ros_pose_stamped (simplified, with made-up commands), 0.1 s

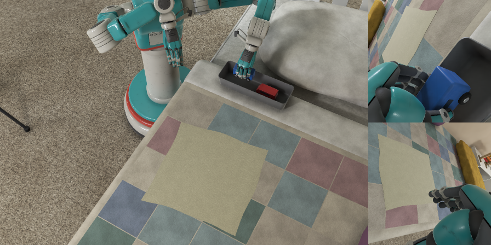R 359 7 248, 0 0 -100, 100 0 0, 63, tips 10 -8 81, 14 69 82, 3 70 83, -8 70 80, -19 69 68. L 351 226 77, -3 2 -100, -70 71 4, 26, tips 9 -11 82, 14 -47 83, 2 -46 83, -9 -45 81, -18 -44 73. Camera 1257 -160 1308, -52 10 -85, 26 97 -5
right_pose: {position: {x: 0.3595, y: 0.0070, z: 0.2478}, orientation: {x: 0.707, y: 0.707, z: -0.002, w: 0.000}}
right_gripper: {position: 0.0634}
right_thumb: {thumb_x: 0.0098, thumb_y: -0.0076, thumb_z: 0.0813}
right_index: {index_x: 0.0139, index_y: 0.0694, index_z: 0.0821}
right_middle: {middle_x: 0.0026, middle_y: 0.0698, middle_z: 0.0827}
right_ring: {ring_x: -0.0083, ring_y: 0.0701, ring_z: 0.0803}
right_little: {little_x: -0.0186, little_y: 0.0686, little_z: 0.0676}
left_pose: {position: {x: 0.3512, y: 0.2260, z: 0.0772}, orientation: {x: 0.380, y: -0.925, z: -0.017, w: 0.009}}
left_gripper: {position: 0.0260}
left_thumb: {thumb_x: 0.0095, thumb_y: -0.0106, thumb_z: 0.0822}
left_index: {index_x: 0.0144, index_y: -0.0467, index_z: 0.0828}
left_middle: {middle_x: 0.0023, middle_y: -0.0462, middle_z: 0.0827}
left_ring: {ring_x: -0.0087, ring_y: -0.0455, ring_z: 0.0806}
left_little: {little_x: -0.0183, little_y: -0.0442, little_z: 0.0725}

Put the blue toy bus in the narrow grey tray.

right_pose: {position: {x: 0.3595, y: 0.0070, z: 0.2478}, orientation: {x: 0.707, y: 0.707, z: -0.001, w: 0.000}}
left_pose: {position: {x: 0.3511, y: 0.2263, z: 0.0760}, orientation: {x: 0.380, y: -0.925, z: -0.017, w: 0.009}}
left_gripper: {position: 0.0105}
left_thumb: {thumb_x: 0.0105, thumb_y: -0.0381, thumb_z: 0.0727}
left_index: {index_x: 0.0139, index_y: -0.0342, index_z: 0.0788}
left_middle: {middle_x: 0.0033, middle_y: -0.0392, middle_z: 0.0803}
left_ring: {ring_x: -0.0082, ring_y: -0.0414, ring_z: 0.0790}
left_little: {little_x: -0.0179, little_y: -0.0435, little_z: 0.0717}
